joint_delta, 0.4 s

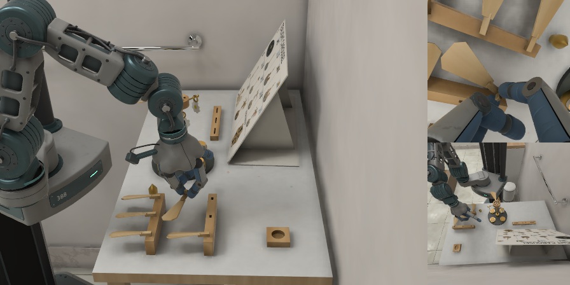R joints 44 -74 11 119 -12 45 -56, 457 105 80, 1 18 -98, -8 98 17, 69, tips 0 28 121, 13 0 157, 0 117 144, -11 0 158. Torso joints 578. Base. Camera 1058 -693 803, -47 72 -52, 85 53 -3

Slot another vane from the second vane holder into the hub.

R497502499498501503513499t500500499i497500499m500500500r502500499 B500500500
